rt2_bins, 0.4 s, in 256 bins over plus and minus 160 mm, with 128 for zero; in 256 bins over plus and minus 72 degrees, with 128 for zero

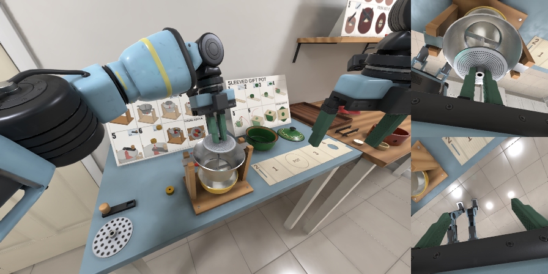R 461 -285 263, 0 0 -100, 0 -100 0, 110. L 547 -38 210, -32 -20 -93, 49 -87 2, 15. Head 0 34. Camera 227 0 428, 83 0 -56, 0 -100 0

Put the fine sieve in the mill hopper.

0 128 128 128 128 128 128 0 128 128 120 128 128 128 255 128 128
